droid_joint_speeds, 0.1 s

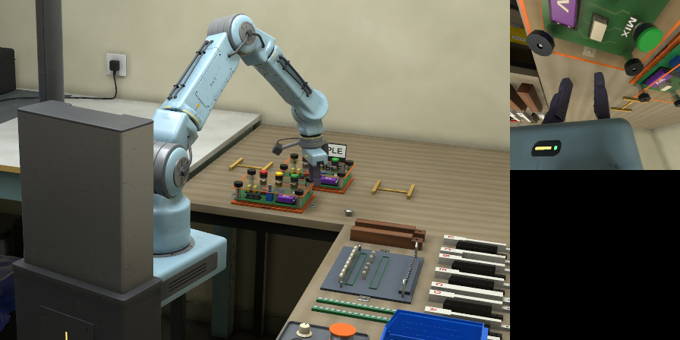R joints -7 48 -23 91 8 47 11, 636 -87 81, 7 -8 -99, 72 70 0, 35. Torso joints 578. Base. Camera -1336 -1071 775, 82 49 -30, 52 -85 4

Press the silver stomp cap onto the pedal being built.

[0.52, 0.16, 0.12, -0.30, -0.09, 0.30, -0.45, 0.52, 0.000, 0.000, 0.000, 0.00]
